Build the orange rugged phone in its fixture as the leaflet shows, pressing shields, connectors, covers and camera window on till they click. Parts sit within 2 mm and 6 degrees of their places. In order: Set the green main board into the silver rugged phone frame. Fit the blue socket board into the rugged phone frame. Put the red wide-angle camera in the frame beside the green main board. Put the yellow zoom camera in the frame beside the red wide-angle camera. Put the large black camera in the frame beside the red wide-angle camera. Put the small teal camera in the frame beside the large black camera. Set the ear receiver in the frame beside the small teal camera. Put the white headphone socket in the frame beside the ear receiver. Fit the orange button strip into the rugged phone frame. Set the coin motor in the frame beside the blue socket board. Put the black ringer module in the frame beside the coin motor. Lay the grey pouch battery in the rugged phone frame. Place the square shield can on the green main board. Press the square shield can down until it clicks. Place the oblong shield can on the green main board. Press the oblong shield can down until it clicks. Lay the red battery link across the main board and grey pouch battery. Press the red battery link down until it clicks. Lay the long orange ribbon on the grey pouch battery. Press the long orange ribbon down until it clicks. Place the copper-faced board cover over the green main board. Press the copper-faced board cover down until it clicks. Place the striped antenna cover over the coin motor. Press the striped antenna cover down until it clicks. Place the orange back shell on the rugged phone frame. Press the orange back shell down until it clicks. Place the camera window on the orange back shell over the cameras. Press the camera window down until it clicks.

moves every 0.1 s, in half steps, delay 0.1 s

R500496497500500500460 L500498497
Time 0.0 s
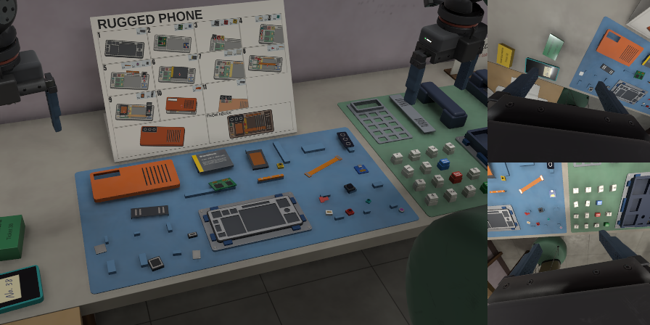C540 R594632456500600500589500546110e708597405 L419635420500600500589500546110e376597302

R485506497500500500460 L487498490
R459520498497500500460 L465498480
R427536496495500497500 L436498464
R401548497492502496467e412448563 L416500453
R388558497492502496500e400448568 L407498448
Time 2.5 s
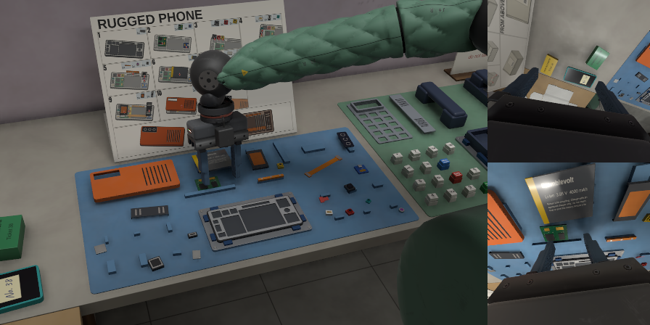C540 R498687456509596474591503541056e612592448 L379635398500600500589500546110e369603274

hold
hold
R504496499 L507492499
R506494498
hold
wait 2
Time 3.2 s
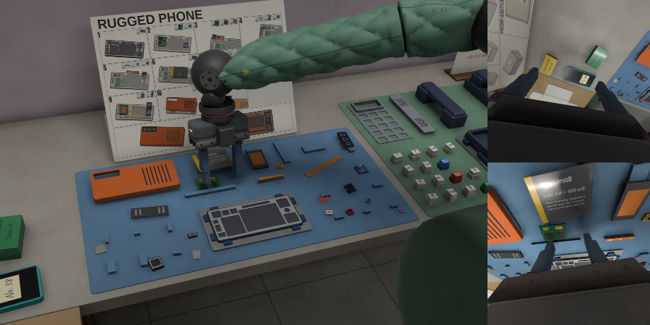C540 R499686456508596474591503541056e613592448 L379635399500600500589500546110e369603274

R501488502
R498480504501502502500
R485478504517508504500e483482496
R473488502532516507500e474464491
R467504498536520509500e468466490 L503496497
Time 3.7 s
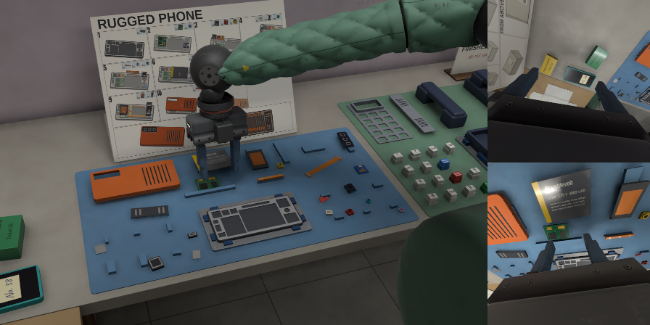C540 R496683457505599485593501536056e612586446 L379635399500600500589500546110e369603274

R473518499532518510500e466482494
R484522500521510506500
R496514501
R503508500
hold
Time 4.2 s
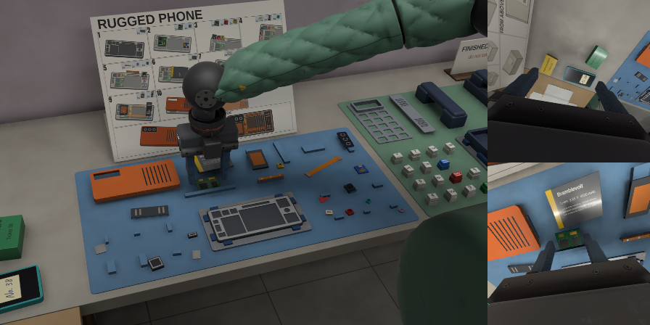C540 R492688457500600500596500528056e609583445 L379635399500600500589500546110e369603275

hold
hold
R502498499
hold
R502500499
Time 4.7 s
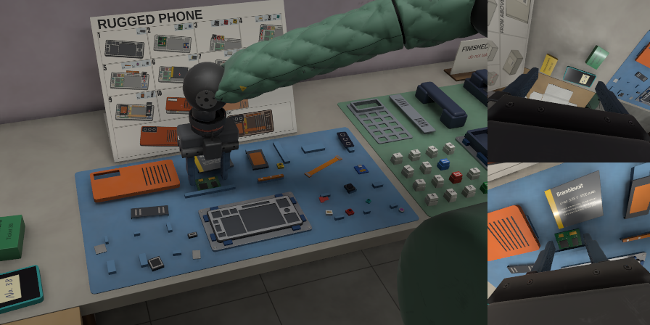C540 R492688457500600500596500528056e609583445 L379635399500600500589500546110e369603274

hold
R502498499
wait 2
R502504499
R502510499
R502510499
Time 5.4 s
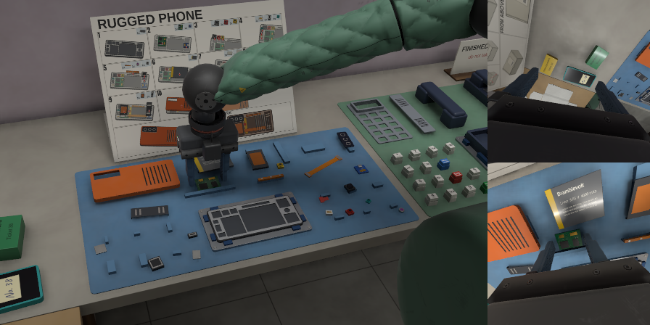C540 R491689457500600500596500528056e608584445 L379635399500600500589500546110e369603274

R502504499
hold
hold
R503498500501500502489
hold
hold
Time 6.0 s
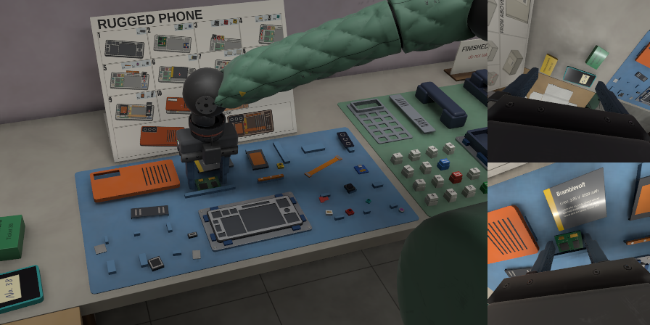C540 R492690457500600501596500528048e608585446 L379635399500600500589500546110e369603274

hold
hold
R502498499500500500497
R503498497500500500497
R503498497500500500497
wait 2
R502490499
R503480497500504500500
R507466486500520500500
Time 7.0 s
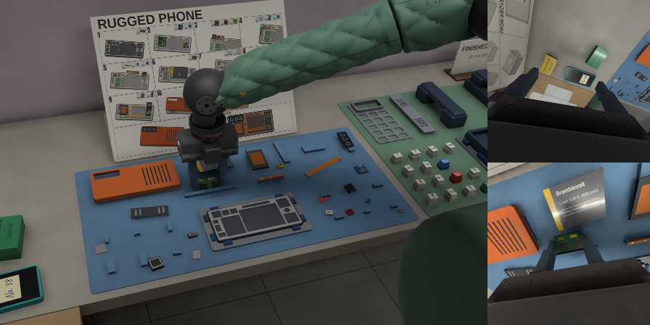C540 R491689457500600500596500528047e608584445 L379635399500600500589500546110e369603274

R515460472500538500500e499472490
R521464456500560500500e498462486
R526470447500578500500e499458483
R528484440500584500500e497464484
R528494440502584499500e503488495
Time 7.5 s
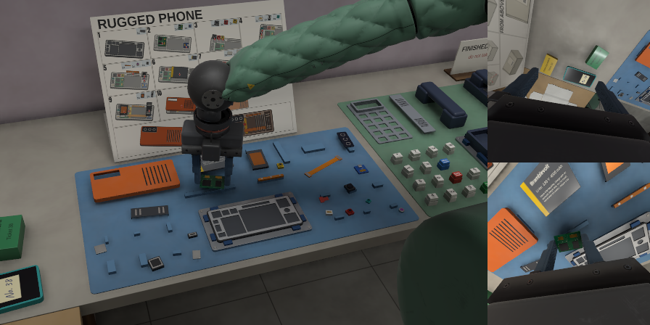C540 R496682447500600501598500480047e611572441 L379635398500600500589500546110e369603274

R530498439500586500500e507506502
R529498442500584500500
R529502442500586500500e500496497
R527508441502582499500e502514506
R523516452500568500500
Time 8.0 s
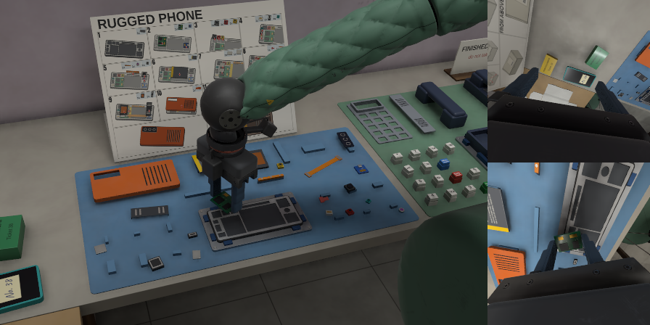C540 R502682432501600501557500418047e615570440 L379635399500600500589500546110e369603275

R517520467500548500500
R510518484500524500500
R504512492500508500500
R502506499
hold
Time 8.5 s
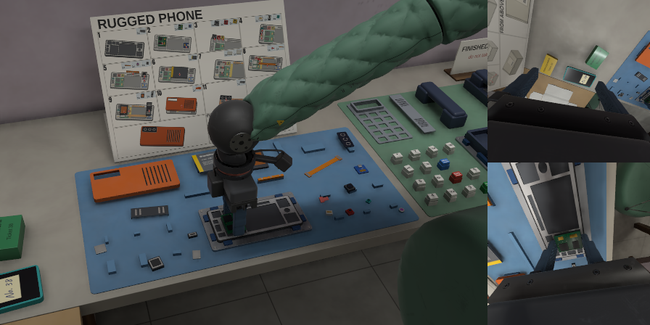C540 R505687426502600501531500405047e615571440 L379635399500600500589500546110e369603275

hold
R502496499
hold
hold
R502496499
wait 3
R504498499
R504498499499502498500
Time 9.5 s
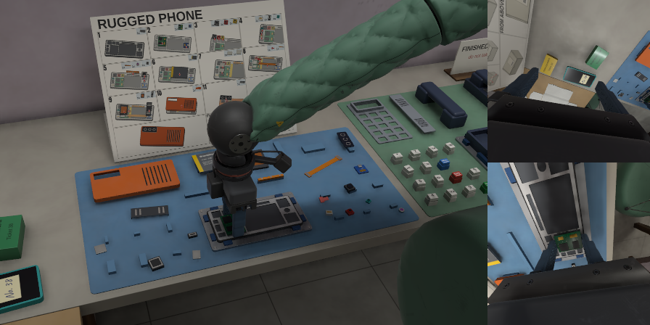C540 R505687426502600501531500405047e615571440 L379635399500600500589500546110e369603275

R504500499
R503500500500500500500
R503500500
hold
R502500499
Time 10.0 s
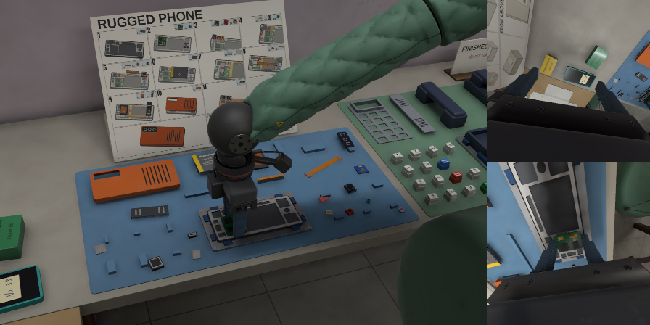C540 R505687426502600500530500405047e615572440 L379635399500600500589500546110e369603275

hold
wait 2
R502496499500500500504
hold
hold
R503498500
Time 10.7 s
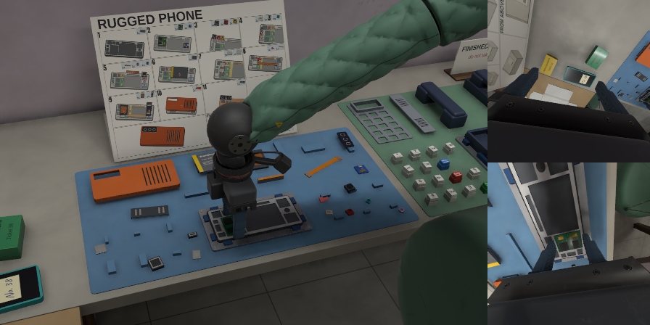C540 R505687426503600500531500405051e614572440 L379635399500600500589500546110e369603275

hold
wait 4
R503488497
R506478501
R526472515
R552474535500500500481e553500498
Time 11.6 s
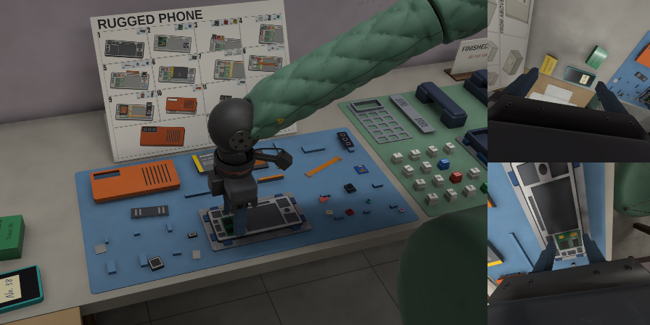C540 R507684427502600500530500405051e618571440 L379635399500600500589500546110e369603275

R583478553e584506495
R601480564e606516492
R611488574501500502500e614528490
R613494575e613530486
R611498574500500500500e604534484
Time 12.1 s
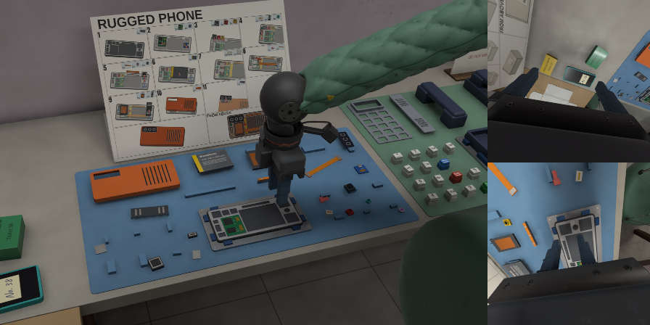C540 R531681444501600501531500405032e646574436 L380635399500600500589500546110e369603274

R611498574e600536479
R607498572500498500500e593538477
R606498571e601570481
R605506569498500501500e605612485
R606516571e595618483
